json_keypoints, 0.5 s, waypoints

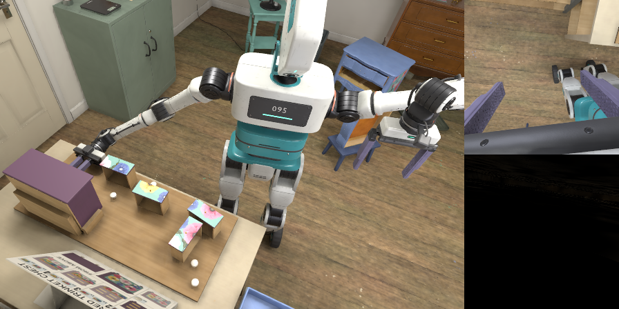R 326 -772 69, 97 -26 1, 26 97 0, 23. L 340 300 467, 0 0 -100, 0 -100 0, 128. Base. Camera 944 -82 1106, -65 -4 -75, -16 98 8
{"right": {"points": [209.6, -741.3, 68.4, 320.1, -792.8, 69.2, 331.1, -751.1, 69.1]}, "left": {"points": [340.3, 299.5, 586.9, 340.2, 225.5, 467.0, 340.3, 373.5, 466.9]}, "base": [0.0, 0.0, 0.000]}

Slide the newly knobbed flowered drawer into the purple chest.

{"right": {"points": [211.3, -742.2, 68.5, 319.4, -802.9, 69.4, 335.3, -742.8, 69.0]}, "left": {"points": [340.3, 299.6, 587.0, 340.2, 225.5, 467.0, 340.3, 373.5, 466.9]}}
